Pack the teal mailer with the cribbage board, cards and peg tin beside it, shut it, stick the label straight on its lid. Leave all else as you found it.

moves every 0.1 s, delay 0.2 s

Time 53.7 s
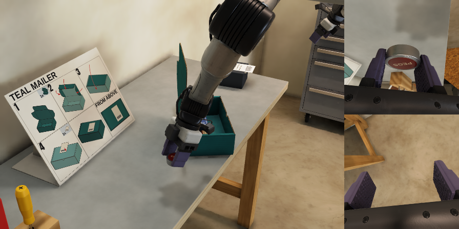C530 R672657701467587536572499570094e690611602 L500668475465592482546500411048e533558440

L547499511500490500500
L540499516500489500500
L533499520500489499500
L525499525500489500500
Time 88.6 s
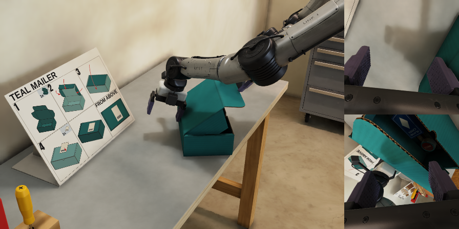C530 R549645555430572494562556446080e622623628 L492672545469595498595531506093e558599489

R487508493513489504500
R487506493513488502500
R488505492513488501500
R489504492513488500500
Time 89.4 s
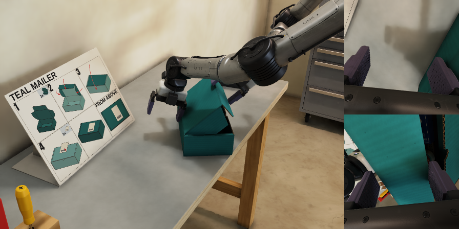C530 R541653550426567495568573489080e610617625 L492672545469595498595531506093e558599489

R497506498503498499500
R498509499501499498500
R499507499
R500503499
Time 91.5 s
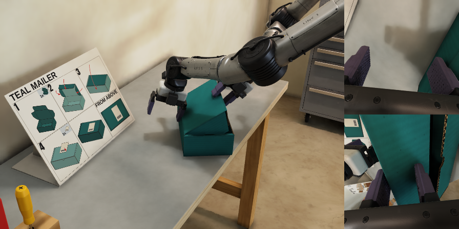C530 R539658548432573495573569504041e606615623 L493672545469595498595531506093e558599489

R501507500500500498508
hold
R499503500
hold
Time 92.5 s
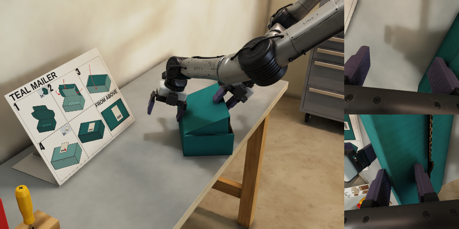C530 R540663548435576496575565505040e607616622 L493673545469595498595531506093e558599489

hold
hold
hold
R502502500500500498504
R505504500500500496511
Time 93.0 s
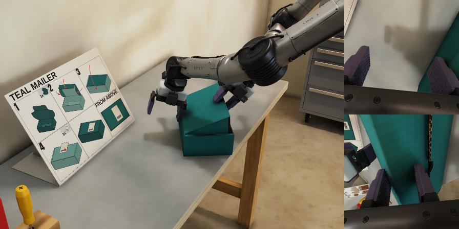C530 R541663548435576496575565505041e607616622 L493672545470595498595530506094e558599490

R509508500501499492500
R512512500501499489515
R512516500501500486500
R511518500501500484500
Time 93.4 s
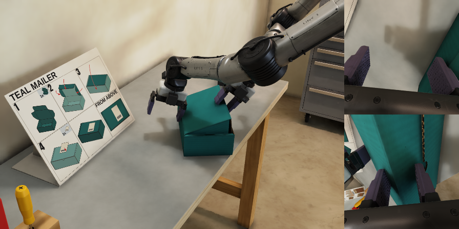C530 R543665548441581496581559506047e607616622 L493672545470595498595530506094e558599489

R507518500501500486500 L498498500
R505516500501500490500 L496494500
R503513500500500494500 L493487499
R501509500500500496500 L491480499
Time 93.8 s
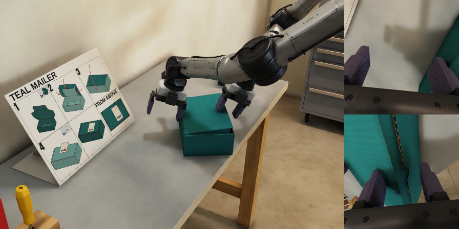C530 R546671548457590497590543506056e606616620 L492672545469595498595531506094e558598490

R500507500 L494469500
R500506500 L498462500
L500466499
L501477499
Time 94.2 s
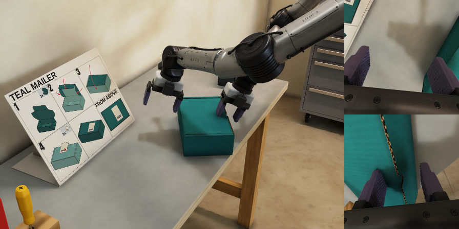C530 R547676548463593497592537506056e606616618 L489661545469595498595531506094e555595487

L501489500
L500496500
hold
hold
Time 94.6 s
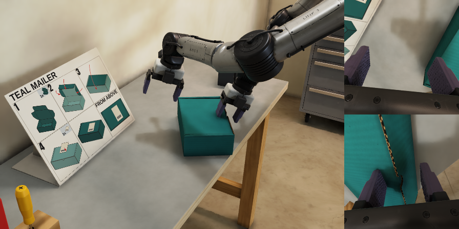C530 R547676548462593497592538506056e606617618 L489653545469595498595531506094e553592483

R501497500 L506500498500500500460
R501490501 L514500496500500500460
R500480501 L526500493500500500460
R501473504500501501484 L535500491500500501460
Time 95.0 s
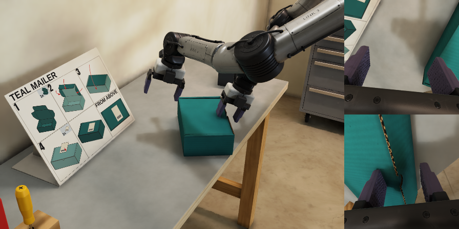C530 R547675548463593497592537506056e606617618 L491652544469595498595531506094e553592482

R507475514501502504500 L540500490500500501460e510507470
R514482526501503508500 L540500490500500501460
R520490539502504511500 L531499493500500500460
R524495547502505513500 L520500496500500500460
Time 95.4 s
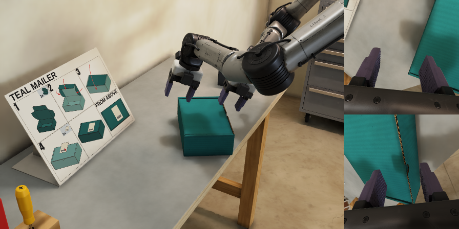C530 R548666551460592498592540505055e606615623 L504652541468595498595532506063e557596471

R525497549502506513500e534498544 L508500499500500500460
R525497550502506514500e536495543 L502501500500500499463
R525497550502506514500e539493540
R527498550502506514500e541491538 L500500500
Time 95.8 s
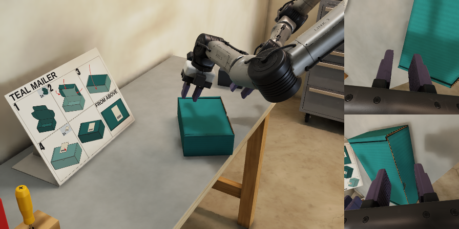C530 R559662572443582505582557499040e618615641 L513652539467595498594533506023e560597465

R527497550502506514500e541488536
R526497550502506514500e541486533
R526496549502506514500e540483530
R526496550503506514500e538480528
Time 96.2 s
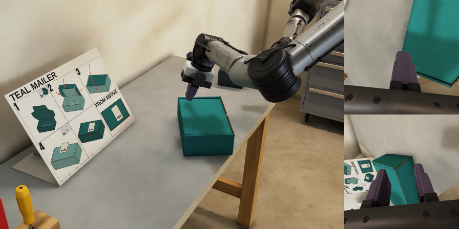C530 R570660593428568513568573494040e635611658 L513652538468595498595532506000e560597465

R526496549503506514500e536479525
R526497550502506514500e534478522
R527496549502506514500e531477520
R527496549502506514500e527477517
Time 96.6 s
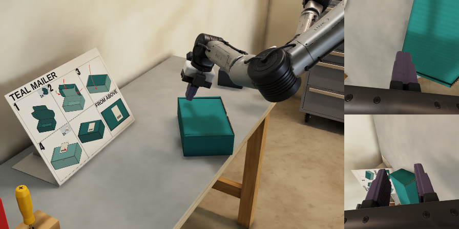C530 R582659614417552522551586492040e652603670 L513652539468595498595532506000e560597465

R526496548502506514500
R524496545502506513500
R518497533502504509500
R511498521501503506500
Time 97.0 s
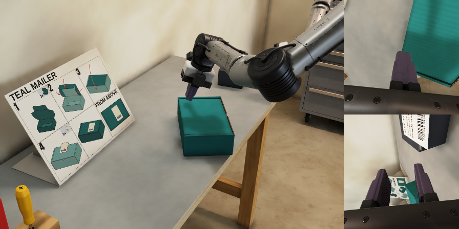C530 R592657633411535529534594491040e664593678 L513652539468595498595532506000e560597465

R505499510
hold
hold
hold
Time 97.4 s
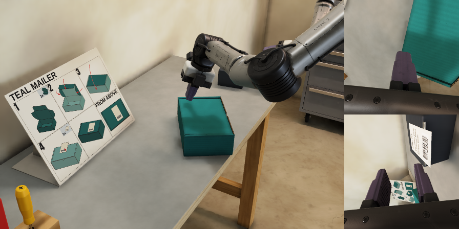C530 R597656643409526534524597491040e668589680 L513652539468595498595532506000e560597465

hold
hold
R500500499
hold
R500500499
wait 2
R499506501
R497512502
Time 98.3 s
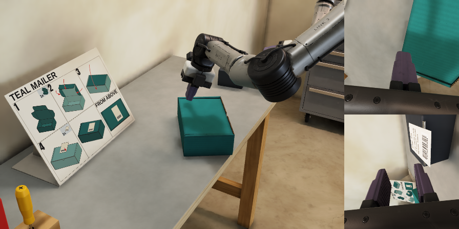C530 R597656643410526534524597491040e668589680 L513652539468595498595532506000e560597465

R494520503
R493526504
R491526505
R490523505500499500500e490512493
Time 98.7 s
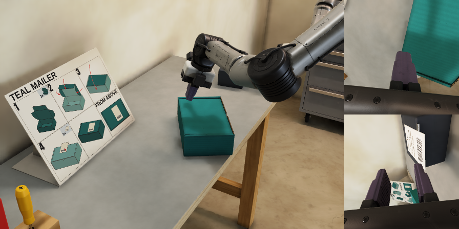C530 R596661643409526534524597491040e667592678 L513652539468595498595532506000e560597465

R487516506
R485510506
R486505506
R487503505
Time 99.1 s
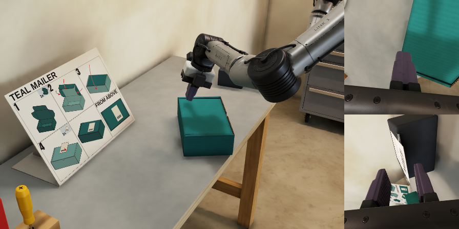C530 R592671646409526533524597491040e664597675 L513652539468595498595532506000e560597465

R490502503
R494502502
R498501501
hold
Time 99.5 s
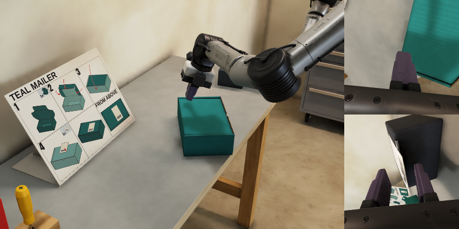C530 R586672648409526533524597491040e661598674 L513652539468595498595532506000e560597465

R500500500500500500460
hold
hold
hold
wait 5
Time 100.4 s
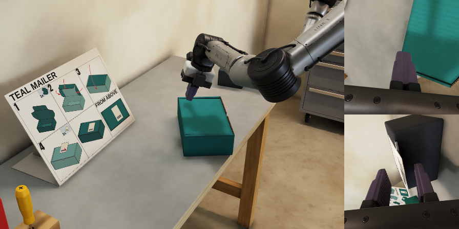C530 R585673648409526533524597491040e661599674 L513652539468595498595532506000e560597465

hold
hold
hold
R500500500
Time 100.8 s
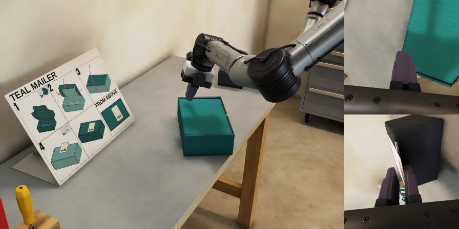C530 R585673648409526533524597491012e661599674 L513652539468595498595532506000e560597465

hold
hold
R502499499
R504494499
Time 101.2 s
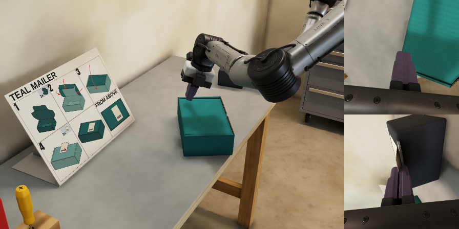C530 R585672648409525533523597491000e661598674 L513652539468595498595532506000e560597465

R507484497
R509478495
R504477490500499500500
R498480482500498500500
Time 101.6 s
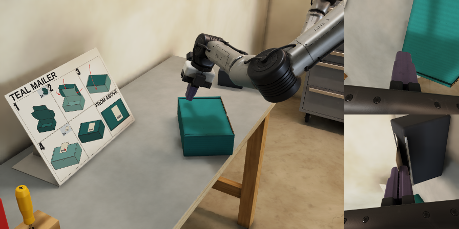C530 R587669647409526533524597491000e662596675 L513652538468595498595532506000e560597465

R490486471500497500500e492505497
R483492462500496500500e486514490
R478496455500495500500e483521484
R477498451500494500500e482524481
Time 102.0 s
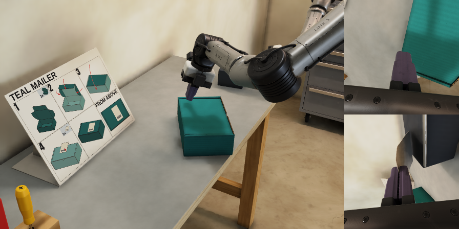C530 R585660638408526530525596492000e662594677 L513652539468595498595532506000e560597465

R476498451500494500500e480524479
R475498451500494500500e479523477
R475498451500494500500e478522475
R475499451500494500500e477521474
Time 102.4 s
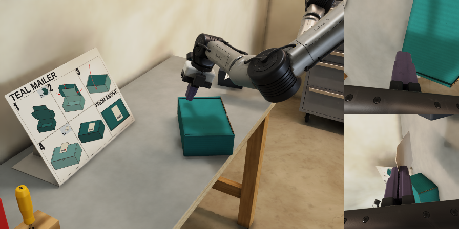C530 R575659617406526522526596494000e655604669 L513652539468595498595532506000e560597465

R476499451500494500500e476519473
R476498451500494500500e475518472
R476499451500494500500e475516470
R476499451500494500500e475514469
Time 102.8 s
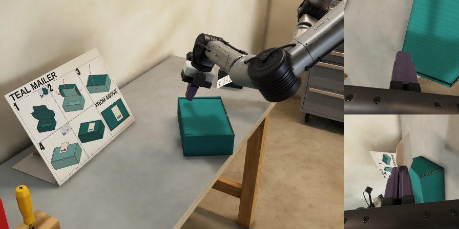C530 R566659599405526515526597496000e645613658 L513652539468595498595532506000e560597465

R476498452500494500500e475512468
R475498451500494500500e475511467
R476499451499494500500e475509466
R476498451499494500500e475506465
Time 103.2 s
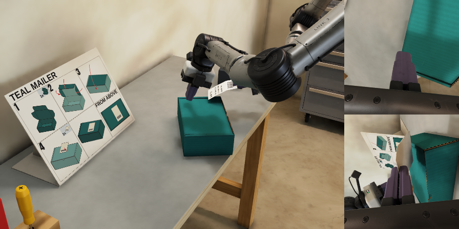C530 R554658575404526506526597499000e634620644 L513652539468595498595532506000e560597465

R478498454500494500500e477504466
R479498457500494500500e479502467
R485500468500496499500e484501475
R490499480500497499500
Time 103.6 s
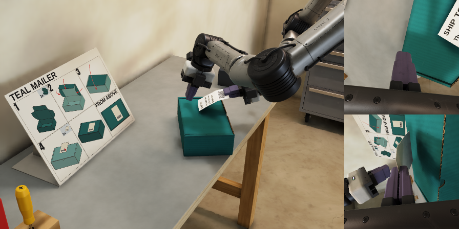C530 R544657555403525497525597501000e623623629 L513652539468595498595532506000e560597465

R496500491
hold
hold
hold
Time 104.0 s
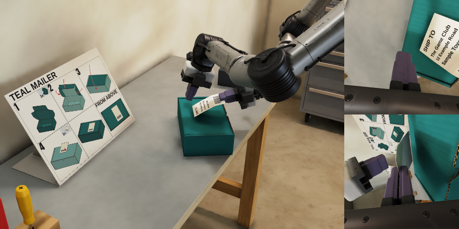C530 R540657547404526494526597502000e618623621 L513652539468595498595532506000e560597465

hold
hold
R499503500 L500504502
R499506500 L501508504
R499509500 L501513507
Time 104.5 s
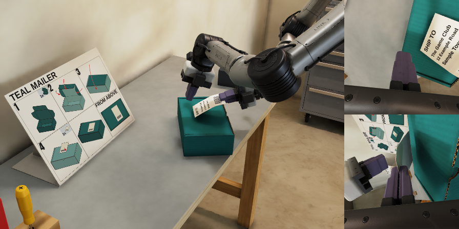C530 R540657547404526494526596501000e618623621 L513652539468595498595532506000e560597465

R498513500 L501517509
R497515500 L501519509500501501500
R498514500 L501518510
R498513499 L501518509
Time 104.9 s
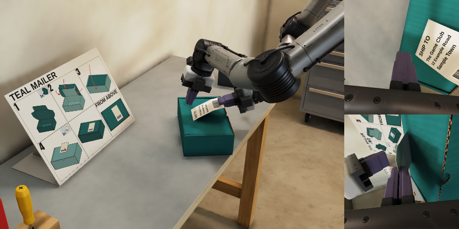C530 R540661547404526494526596502000e618623620 L513657541468595498595532506000e560599468

R498512500 L501518508
R498509501 L501517505
R499505500 L501515504
L500512502
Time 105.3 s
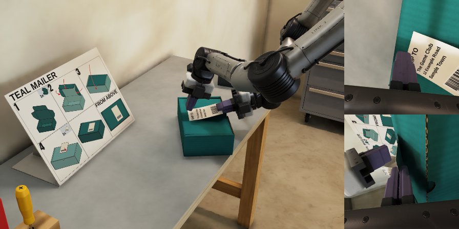C530 R538667547404526494526597502000e619624617 L514666545467595498594533505000e562602474

L499510500
L500508499
R500500500500500500514 L501506500
hold
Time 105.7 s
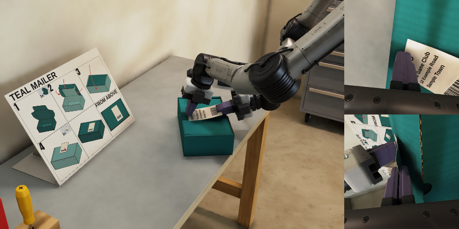C530 R538668547404526494526596501000e619624616 L514671546467595498594533505000e563604476

hold
hold
hold
hold
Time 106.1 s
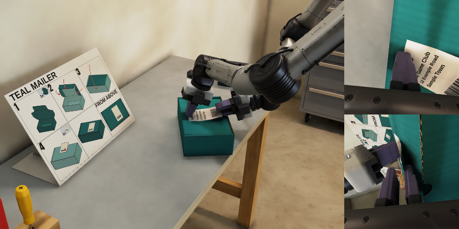C530 R538668547404526494526597501013e618624616 L514672546467594498594533505000e564605476

hold
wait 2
R506499501
R514497501
R523495502
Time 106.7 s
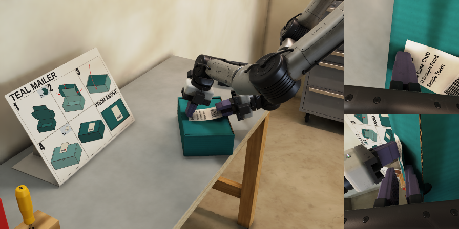C530 R538668547404526494526597501014e619624616 L514672546467594498594533505000e564605476

R527495502e512503512
R525500502
R518507501
R511518501 L500502500
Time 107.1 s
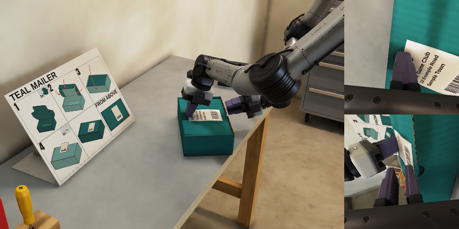C530 R548666548404526494526596502014e623625620 L514672546467594498594533505000e564605476

R504526500
R498525500
R495518500
R494510500
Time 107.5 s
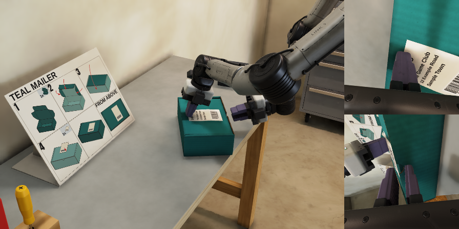C530 R552673548404526494526597502014e626627619 L514672546467595498594533505000e564605476

R494505500
R496502500 L503502500
L507502501
L513502501
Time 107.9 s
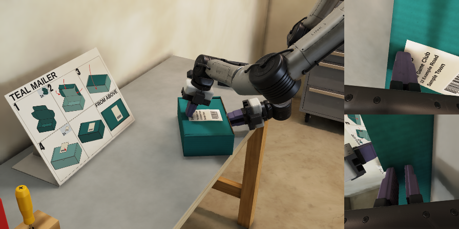C530 R549678548404526494526597501014e625627615 L514672546467595498594533505000e564605476

L519502501500500499500
L522503501
L522503501
L523502501
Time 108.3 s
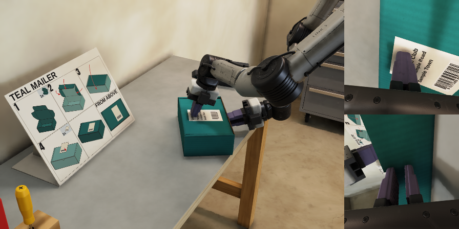C530 R549678548404526494526597501014e625627615 L519672546467594498594533505000e565606475

L523502501e504503495
L522502501
L522502501
L521502501
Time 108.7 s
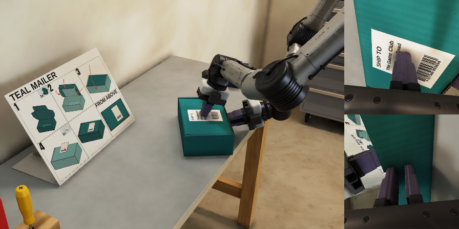C530 R549678548404526494526597501014e625627615 L528672547467595498594533505000e567608473

L519502501
L515502500
L510502500
L505502500
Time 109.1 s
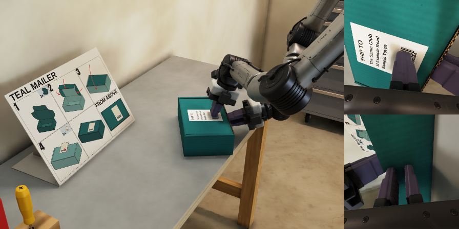C530 R549678548404526494526597501014e625627615 L535672547467595498594533505000e570610471

hold
hold
R503499500 L502495500
R508497501500500500540 L501487500500500499540
R515494503500500500540 L497475496500500500540
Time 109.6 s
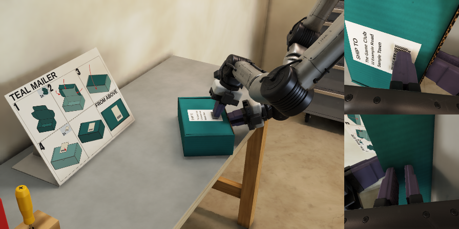C530 R549678548404526494526597501014e625627615 L538672547467594498594533505000e571610470

R520490508500500500540e510499517 L495465492500500500540
R522482515500500500540e511497527 L495459485500500500540
R523476522500500500540e514495534 L492456481500500500540
R521474524500500501537e514494534 L492457479500500500540
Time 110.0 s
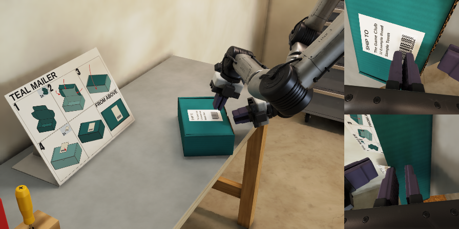C530 R555676549404526494526596501014e628627620 L538663546468595498595532505009e568607467

R519475522 L492459480500500500540
R514482516 L494470485499500500540
R508489510 L496481491499500500535
R503495505 L499491496
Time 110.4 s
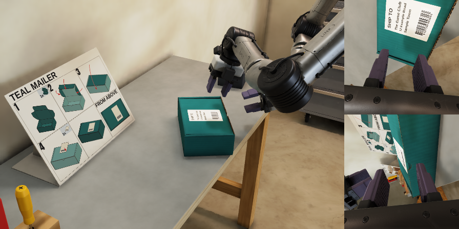C530 R563666558404526494526597501046e634625634 L535646538468595499594532505041e565600457

hold
hold
hold
hold
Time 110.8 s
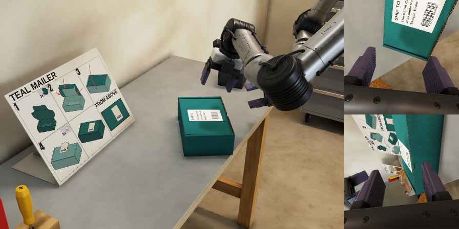C530 R566662561404526494526597501060e636624637 L534639535468595498595532505080e563597455

hold
hold
hold
hold
